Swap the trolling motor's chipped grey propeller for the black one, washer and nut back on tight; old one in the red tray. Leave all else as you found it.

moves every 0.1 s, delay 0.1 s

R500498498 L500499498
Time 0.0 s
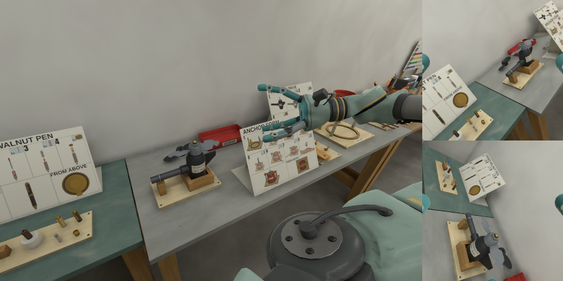C534 R538559368404523518514482597142t500418647i571541647m429541647e615524293 L411560268521514597597482482142t500582647i571459647m429459647e392614179 E449533

R500496498 L500496498
R500488498e500490500 L500489498e499490500
R500479498e500481500 L500479498e499481501
R501470499e500472500 L500470499e499472501
R501467499e500469501 L500467498e499469501
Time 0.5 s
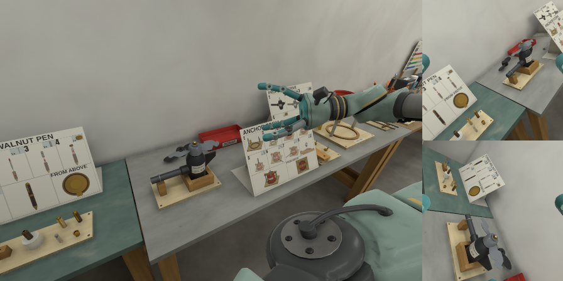C534 R538558368404523518514483597142t500418647i571541647m429541647e615524293 L411559268521514597597482482142t500582647i571459647m429459647e391613180 E449533

R501469498e500470501 L501469499e500471500
R500475498e501474502 L501476498e504476498
R500485498e501483502 L501485498e505486497
hold
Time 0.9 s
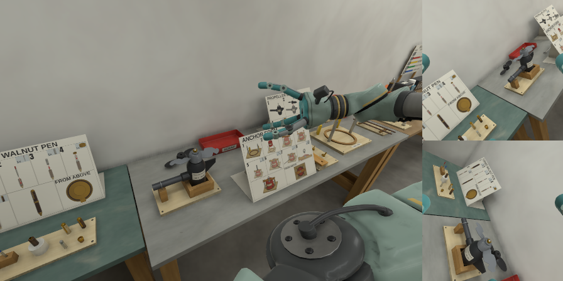C534 R539558368404523518514483597142t500418647i571541647m429541647e615524293 L411559268521514597597482482142t500582647i571459647m429459647e391613180 E449533

hold
L500499499
hold
R500497498
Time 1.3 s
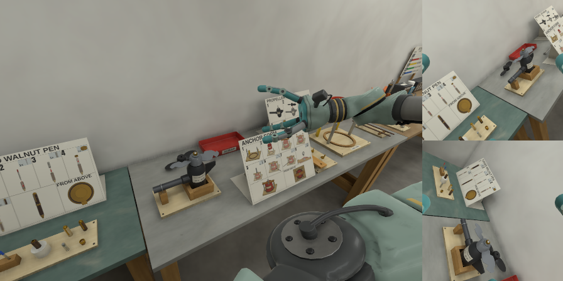C534 R538560368404523518514483597142t500418647i571541647m429541647e615525294 L411561268521514597597482482142t500582647i571459647m429459647e392614179 E449533

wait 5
L500499498
hold
hold
hold
hold
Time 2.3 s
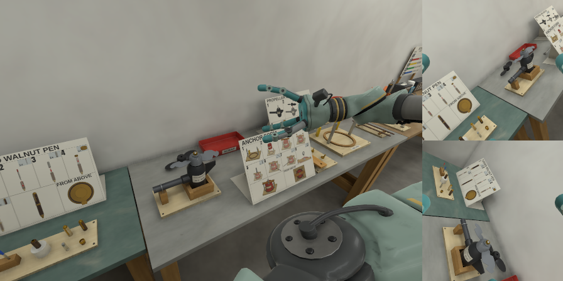C534 R538559368404523518514483597142t500418647i571541647m429541647e615524293 L411561268521514597597482482142t500582647i571459647m429459647e392614179 E449533

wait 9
R492502489503499499500t500507500i494496500m506496500 L496502494499500498500t500492500i493504500m507504500
R483507478508498498500t500512500i490494500m510494500 L491506489498499495500t500488500i489506500m511506500
R470512465521494494500t500511500i490494500m510494500 L486510484494497489500t500489500i490506500m510506500
R462515458534489490500t500509499i491495499m509495499e509516484 L483511481490495483500t500491500i491505500m509505500
R460515458544485486500t500506500i491495500m509495500e509520489 L483511482487492477500t500494500i490506500m510506500
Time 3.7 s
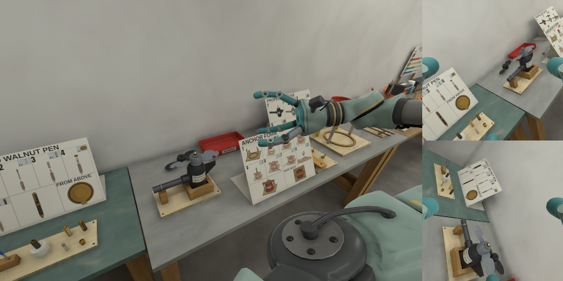C534 R535561365404524518512478597129t500427647i563536647m437536647e616525290 L410562266521515597596479482129t500573647i563464647m437464647e393615176 E449533

R463514463549483484500t500505500i490495500m510495500 L484510484485490473500t500495500i490506500m510506500
R468511471551481484500t500506500i490494500m510494500 L486509486484489472500t500495500i491505500m509505500
R471510476551480485500t500507500i490494500m510494500 L488507488484488471500t500493500i490506500m510506500
R474508481551478486500t500508500i490494500m510494500 L490506488485487472500t500492500i490506500m510506500e493487494
